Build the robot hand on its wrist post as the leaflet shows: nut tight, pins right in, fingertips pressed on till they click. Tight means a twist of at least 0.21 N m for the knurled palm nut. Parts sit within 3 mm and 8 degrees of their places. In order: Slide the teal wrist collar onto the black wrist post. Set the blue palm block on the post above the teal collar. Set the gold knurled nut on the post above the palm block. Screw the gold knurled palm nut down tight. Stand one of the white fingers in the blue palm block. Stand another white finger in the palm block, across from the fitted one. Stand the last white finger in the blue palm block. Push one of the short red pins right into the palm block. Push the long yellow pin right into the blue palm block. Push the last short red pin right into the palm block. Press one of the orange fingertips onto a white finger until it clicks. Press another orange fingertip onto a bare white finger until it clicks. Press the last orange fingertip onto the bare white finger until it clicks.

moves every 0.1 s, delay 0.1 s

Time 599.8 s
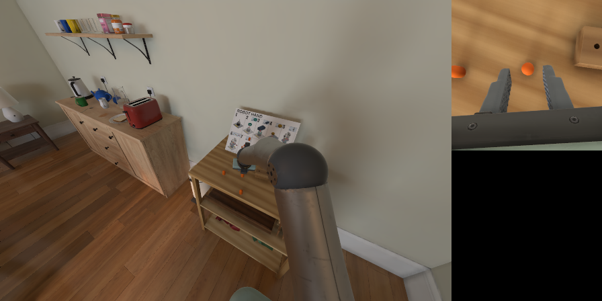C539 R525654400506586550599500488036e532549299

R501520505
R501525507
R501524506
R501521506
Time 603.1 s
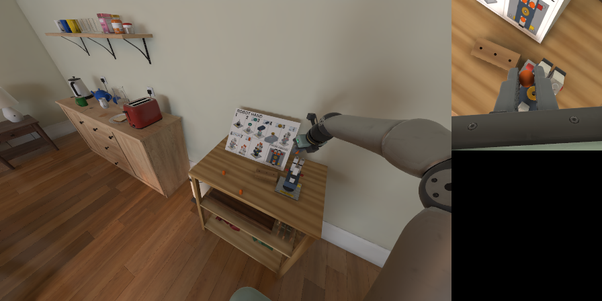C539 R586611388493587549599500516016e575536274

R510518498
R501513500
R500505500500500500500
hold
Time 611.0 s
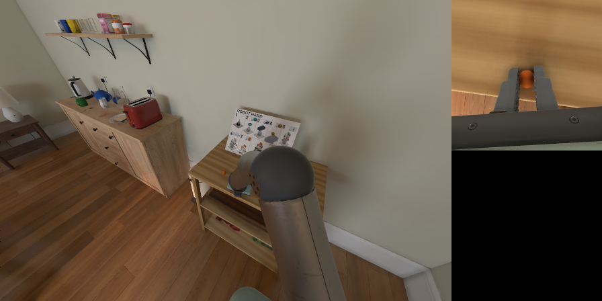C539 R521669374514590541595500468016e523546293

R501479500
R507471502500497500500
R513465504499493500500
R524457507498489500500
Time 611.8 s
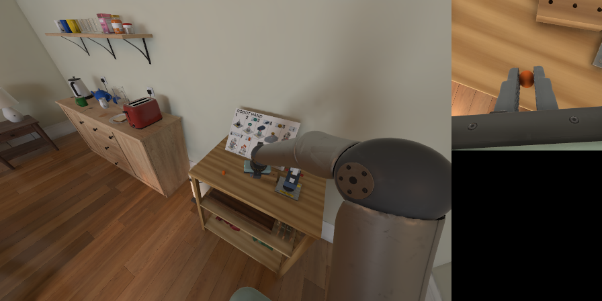C539 R538638378503591541600499494016e549535281

R547459510499483500500
R549462511500483501500
R551464511500483501500
R552466512500483500500
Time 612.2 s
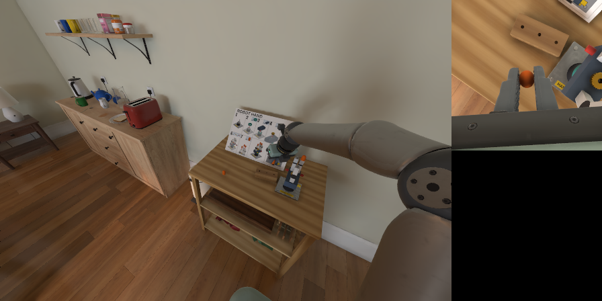C539 R559619383492592539598500519016e565534275

R552471513501482500500e538516506
R550487514502479501500
R545504513503478501500
R528515509503484501500
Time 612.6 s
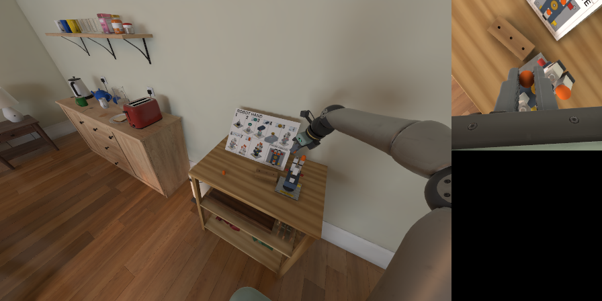C539 R582610388479591536588501548016e582541277

R513518504502492500500
R504512502
R501505501500500500500
hold
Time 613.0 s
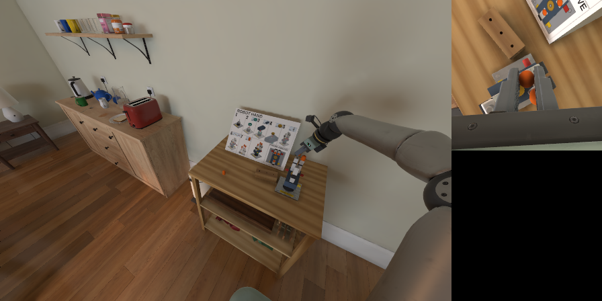C539 R587616390475590536582500558017e591548280

hold
hold
R500502500
R500504500
R500505499
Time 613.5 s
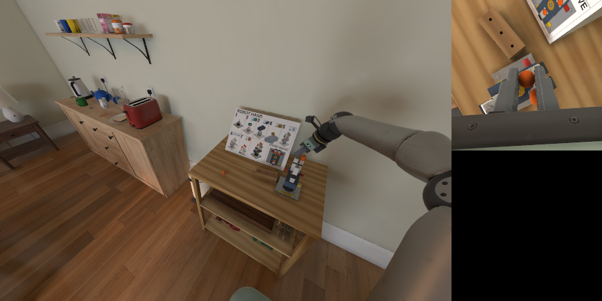C539 R587616390475590536582500558018e591548281

R500505499
R500504500
R500505500
R500505500
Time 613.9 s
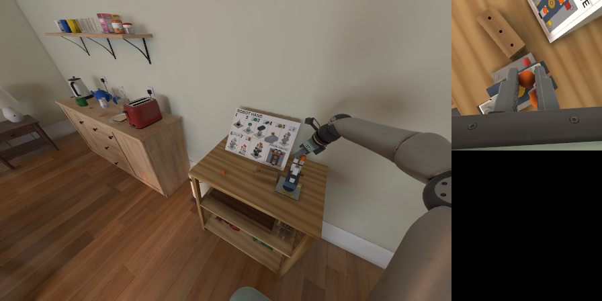C539 R587619390475590536582500558018e591548281

R500504500
R500504500
R500505500
R500505500
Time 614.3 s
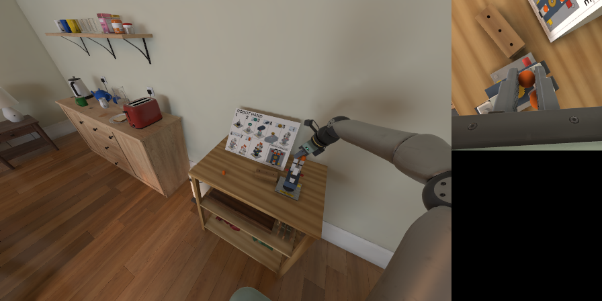C539 R587620390475590536582500558018e592548281

R500505500
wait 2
R500501500
R500497500500500500500
hold
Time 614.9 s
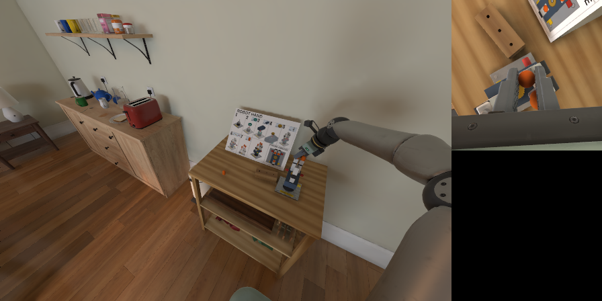C539 R587621390475590536582500558018e592548281

R500497500
hold
hold
R500498500500500500513
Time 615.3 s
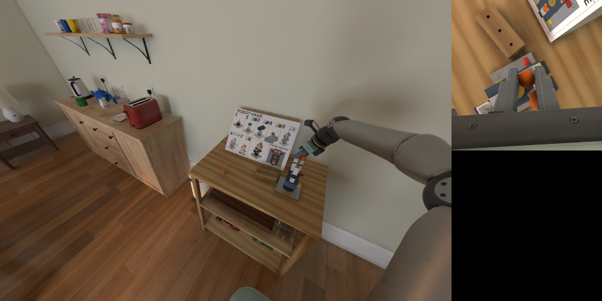C539 R587620390475590536582500558018e592548281

R500499500
R500501500
hold
hold
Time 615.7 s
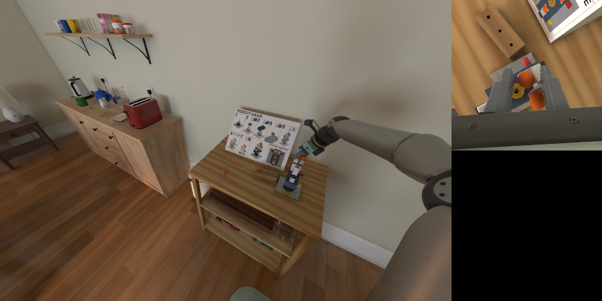C539 R587620390475590536582500558031e592548281

hold
hold
hold
R502491498
R502481496
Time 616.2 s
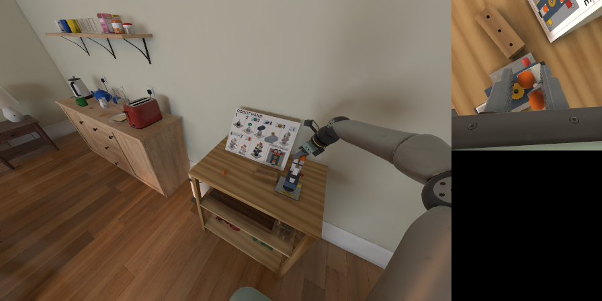C539 R587620390475590536582500558031e592549281

R496474497502502500500
R487476499503504501500
R471490501501504501500
R457507505500504500500
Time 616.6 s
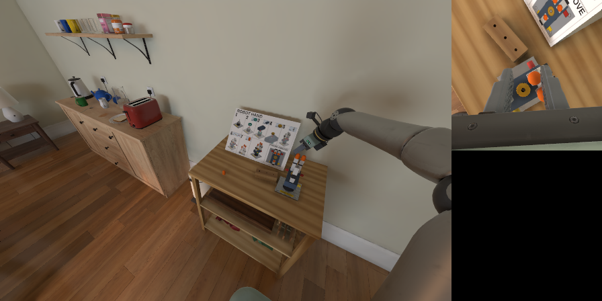C539 R584610389476589539584499554031e589544277

R451518507500504499500
R452520507500504500500
R453522508500504500500
R454523509500504500500
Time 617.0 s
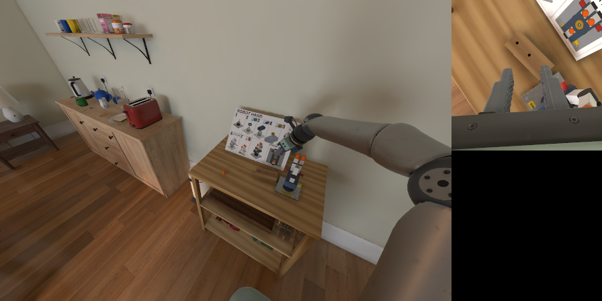C539 R562618392478589540587499549031e580541280

R454523509501504500500
R455525509501505501505
R455526509501505501500
R455526509501504500500
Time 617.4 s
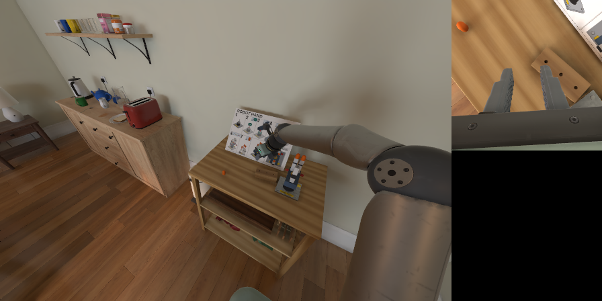C539 R539630397481588543591500542036e567543290

R455525509501504500500
R455526509501505501500
R456526508501504501500
R456526508501504500500
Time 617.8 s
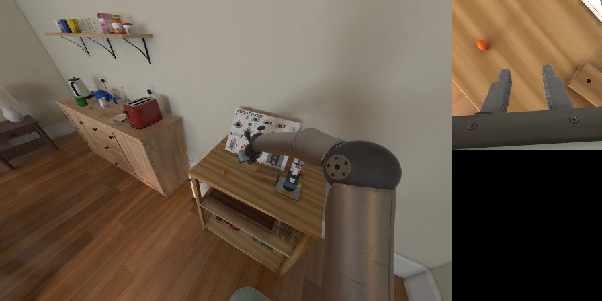C539 R519642401483588545593500536036e554548298

R456526508501504500500
R458525508501504501500
R468519506501503501500
R478513504501502500500
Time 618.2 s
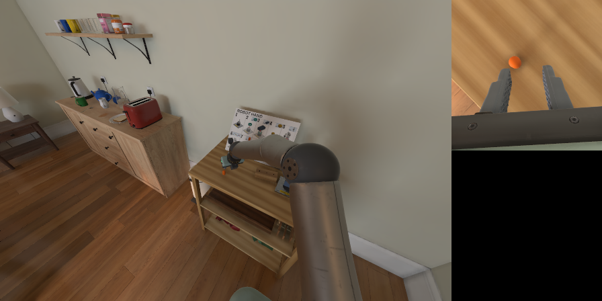C539 R501653404485587547595500531036e539554305

R489506502501501500500
hold
R501500500
hold
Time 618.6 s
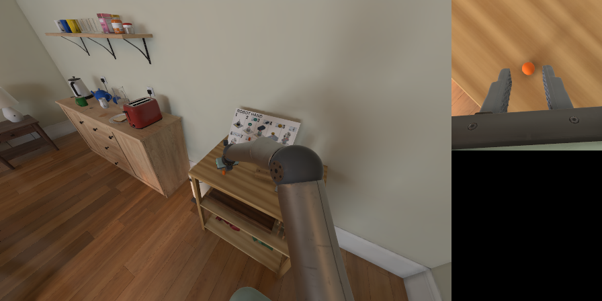C539 R498654405485587548596500530036e536556306

R500502500
R500510502
R499518505
R498523507
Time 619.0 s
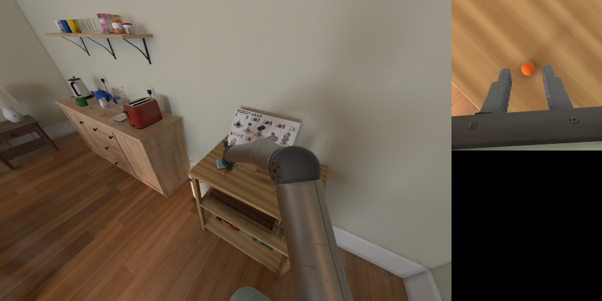C539 R498658405485587548595500530036e536557306

R498525506
R498522506
R499517504
R500509502
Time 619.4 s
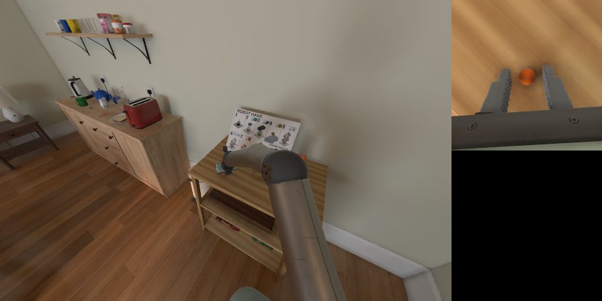C539 R498668408485587548595500530036e534565312

R500502501
hold
R500500500500500500464
hold
hold
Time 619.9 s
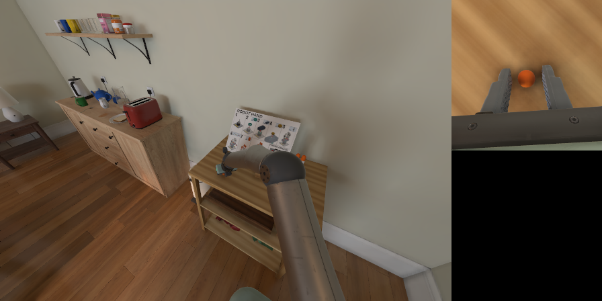C539 R498669408485587548595500530021e533565312

R500501500
hold
hold
R500490500
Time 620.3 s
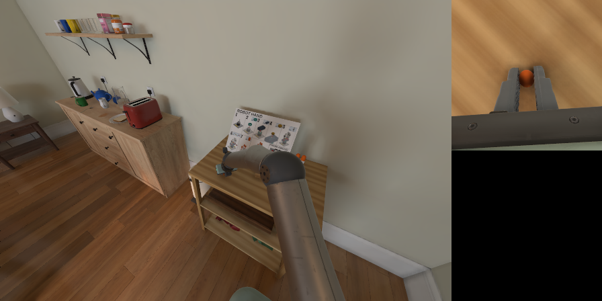C539 R498669408485587548595500530016e533565312

R501479500
R508471497500502500500
R517467493499504500500
R530461488499506500500
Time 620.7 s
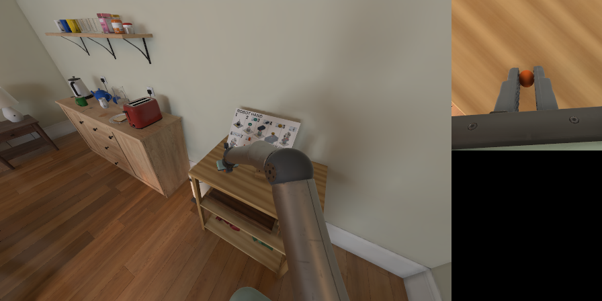C539 R501657407486587548596500527016e536558307

R540457485499508500500
R545456482498509499500
R546457481498509499500
R548459481499509500500
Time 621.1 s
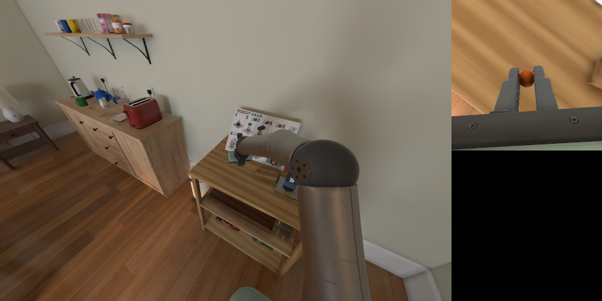C539 R521638399493587548599500514016e544543294

R550461480499509500500
R551463480499509500500
R552465479500509500500
R554468479500509500500
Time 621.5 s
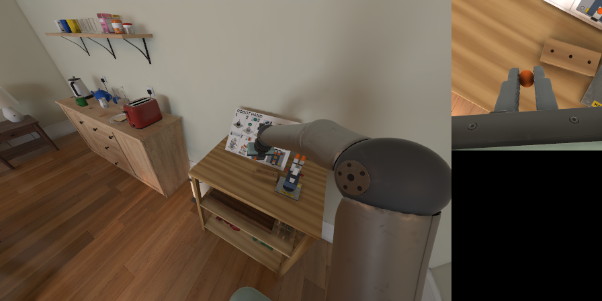C539 R540623391499588548600500502016e550536283

R555470478499509500500
R555475478500509499500
R555481479500509499500
R552494481501508499500
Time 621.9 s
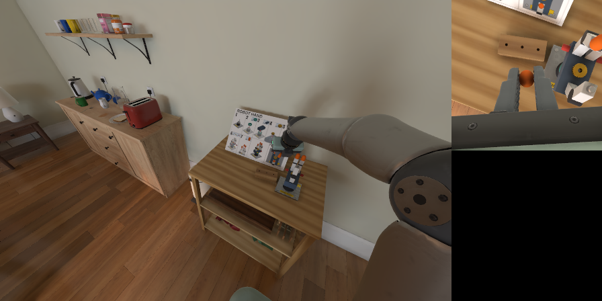C539 R568609380507588548599500486016e555529267

R547507483502508500500
R532515489501506500500
R517516495
R506511498500501500500
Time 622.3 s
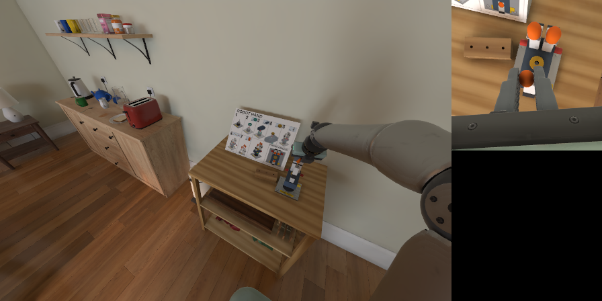C539 R583615375511587549598500478016e558528265

hold
hold
hold
R500501500
R500503500
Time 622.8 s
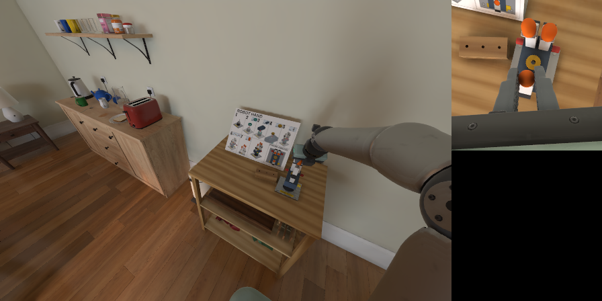C539 R583615375511587549597500478017e558528265

R500504500
R500504500
R500505500
R500505501
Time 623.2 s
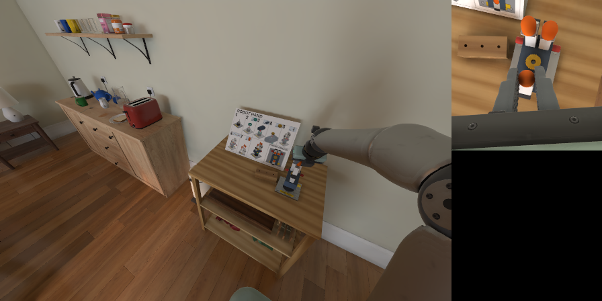C539 R583618375511587549597500478018e559529266

R500504501
R500504500
R500505499
R500505500
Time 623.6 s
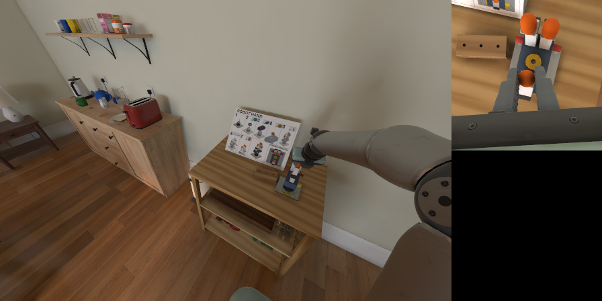C539 R583620375511587549597500478018e559529267

R500504500
R500504500
R500505500
R500505500
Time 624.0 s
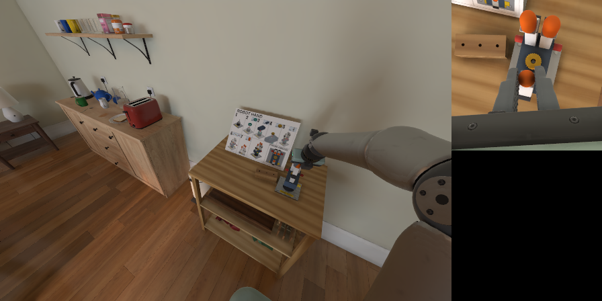C539 R583621375511586549597500478018e559529267

R500505500
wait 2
R500501500
R500498500500500500500
R500497500
hold
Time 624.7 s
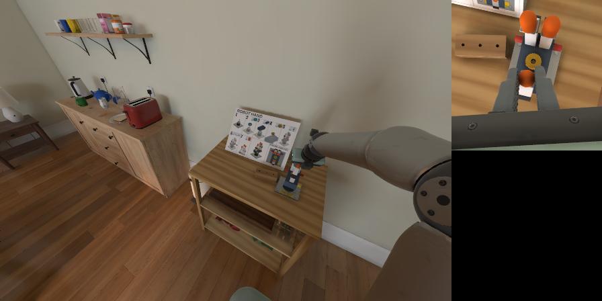C539 R583620375511586549597500478018e559529267

hold
R500499500500500500513
R500500500
hold
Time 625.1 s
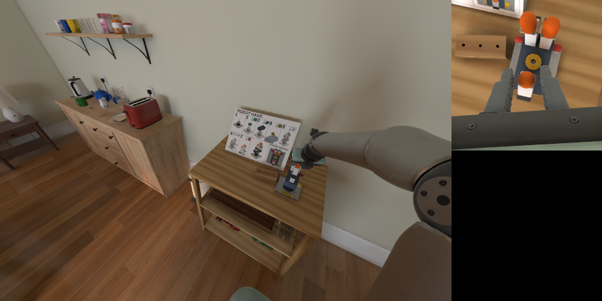C539 R583620375511586549597500478031e559529267

hold
R500501500
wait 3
R499492498
R499483495
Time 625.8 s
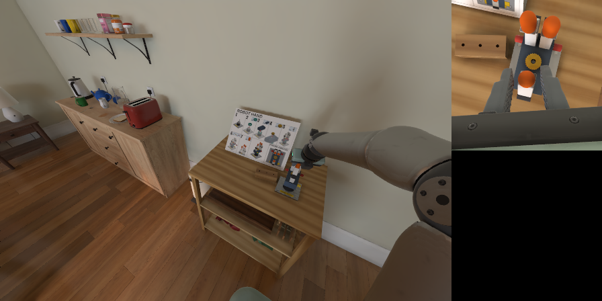C539 R583619374511587549597500478031e559529266

R498476492
R497473489
R495471479
R492471469500499499500
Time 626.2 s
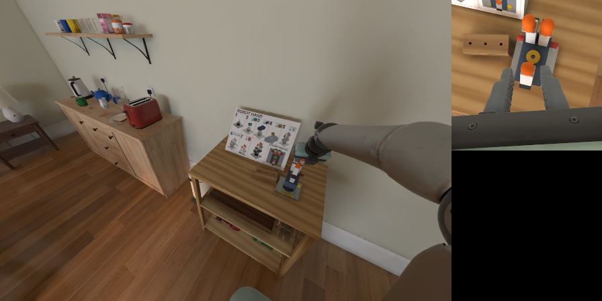C539 R582609370511586549597500477031e556527260

R490475463
R490481464499500500529
R493487471499501501500
R495491481
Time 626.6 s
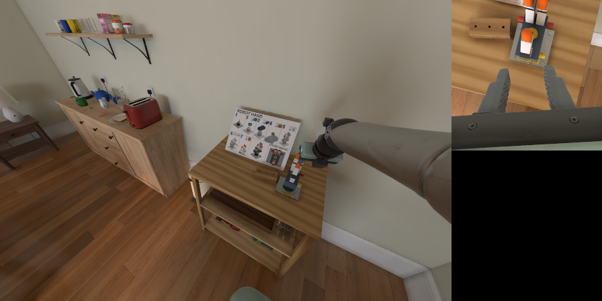C539 R578598353511586549597500478060e548522241

R498496490
hold
hold
hold
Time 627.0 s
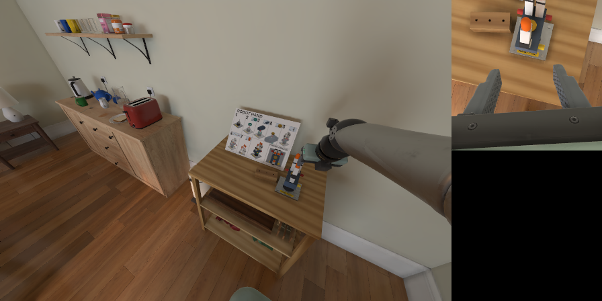C539 R577597351511587549597500477060e546522238

hold
hold
hold
hold
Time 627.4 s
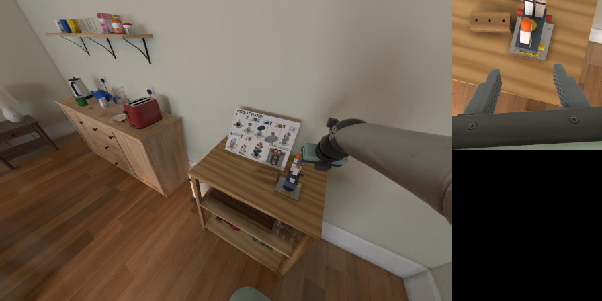C539 R577597351511587549597500477060e546522238

hold
hold
hold
hold
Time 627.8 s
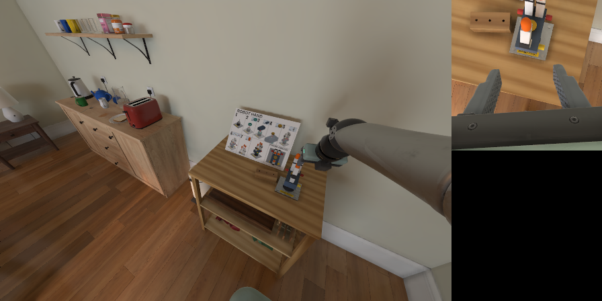C539 R577597351511587549597500477060e546522238

done
